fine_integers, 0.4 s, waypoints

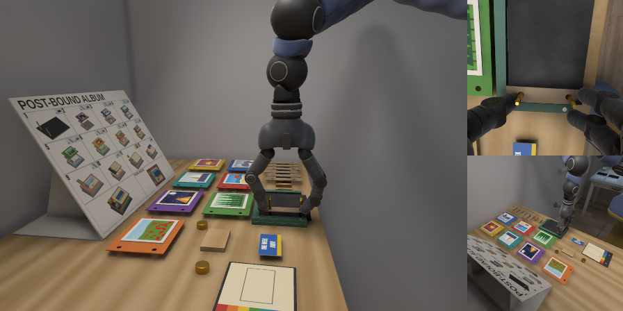R 551 -234 45, -2 0 -100, -94 -35 2, 69, tips 0 -47 176, 15 50 178, -15 39 176. Base. Camera 347 365 295, 46 -85 -23, -88 -48 -1
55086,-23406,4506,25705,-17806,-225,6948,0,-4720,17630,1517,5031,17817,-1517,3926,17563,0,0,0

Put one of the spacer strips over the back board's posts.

55096,-23476,4023,25714,-17814,-206,5461,0,-4420,17630,1517,4531,17817,-1517,3936,17555,2,5,4
